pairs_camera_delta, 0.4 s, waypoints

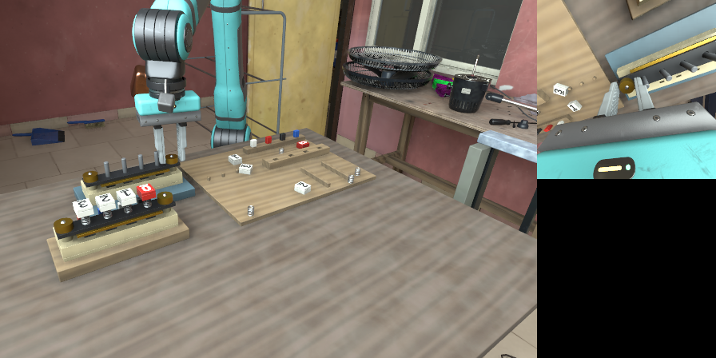R -191 -47 767, -5 88 47, -90 16 -40, 28. Camera 402, 5 -88 -47

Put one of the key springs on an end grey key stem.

position x=+16 y=-32 z=-26 rotation rx=+0.0 ry=-0.2 rz=-0.1 grip=-2
